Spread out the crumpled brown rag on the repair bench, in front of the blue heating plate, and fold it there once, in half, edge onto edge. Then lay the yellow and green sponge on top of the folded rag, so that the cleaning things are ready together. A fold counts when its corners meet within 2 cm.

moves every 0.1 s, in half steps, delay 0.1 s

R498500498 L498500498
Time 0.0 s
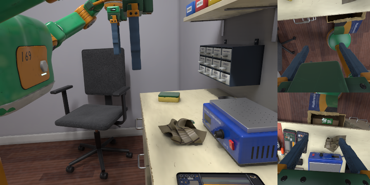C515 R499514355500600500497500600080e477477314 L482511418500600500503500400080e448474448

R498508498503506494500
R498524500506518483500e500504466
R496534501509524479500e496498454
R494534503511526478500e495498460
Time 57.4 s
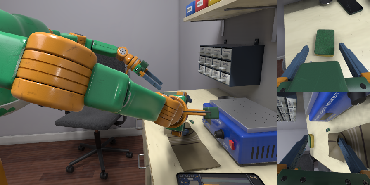C515 R534557381541542581481591463080e478508300 L525554463573567487482500402080e434498458

R490488515498504500500
R490488515498504500500
R492488513500508500500
R492488513500510500500
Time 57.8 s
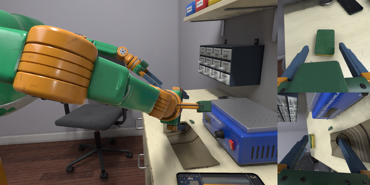C515 R533554385544544579479590462080e478507301 L525554463573567487482500402080e434498458

R494488515498510502500
R498490516498510502500
R502492516498510500500
R504494516498510500500
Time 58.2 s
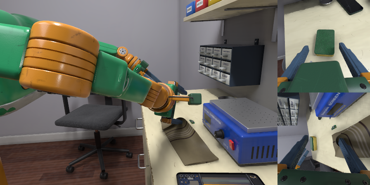C515 R532552389550545574475589462080e479505304 L525554463573567487482500402080e434498458

R503496510
hold
R497498496
hold
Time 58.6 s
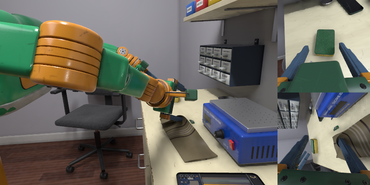C515 R533552391552546572473589463080e479505305 L525554463573567487482500402080e434498458

hold
hold
hold
L495498495502502500493
L487494481510514497500
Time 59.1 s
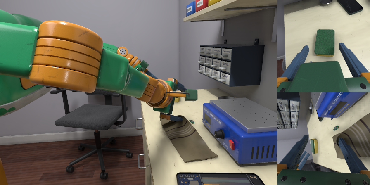C515 R533552391552546572473589463080e479505305 L525554463573567487482501402073e433498458

L479492466517524494494
L475490461519528491500
L474490459521530491494
L476494459521530491500
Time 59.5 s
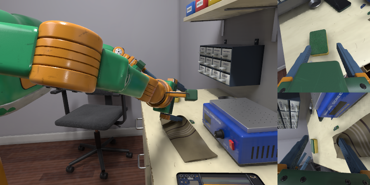C515 R533552391552546572473589463080e479505305 L520552456574565482463517409061e427498459

L478494458521530489495
L480494456521530489500
L480496456521528489497
L482496456521528487500
